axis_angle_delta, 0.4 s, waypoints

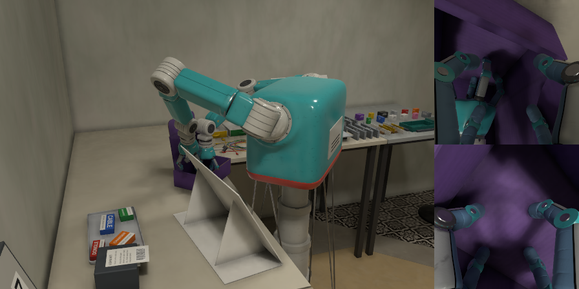R 435 -91 835, 0 0 -100, 3 100 0, 65, tips 0 -40 123, 40 0 123, 0 39 123, -39 0 123. L 447 21 928, 21 -39 -90, 33 89 -32, 79, tips 0 46 123, 46 0 123, 0 -46 123, -45 0 123. Base. Camera -364 1275 1538, 45 -83 -34, -88 -47 -1

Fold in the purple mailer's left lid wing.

right position: -0.2 -0.1 -1.2; rotation: -0.27 0.32 0.91 0.7; gripper: 6.9; thumb: 0.0 0.0 0.0; index: 0.0 0.0 0.1; middle: 0.0 0.5 0.1; ring: -0.5 0.0 0.1
left position: 1.4 -0.4 -0.4; rotation: 0.00 0.01 1.00 3.5; gripper: 8.0; thumb: 0.0 0.1 0.0; index: 0.0 0.0 0.0; middle: 0.0 -0.1 0.0; ring: -0.4 0.0 -0.1
base: 0.0 0.0 0.0
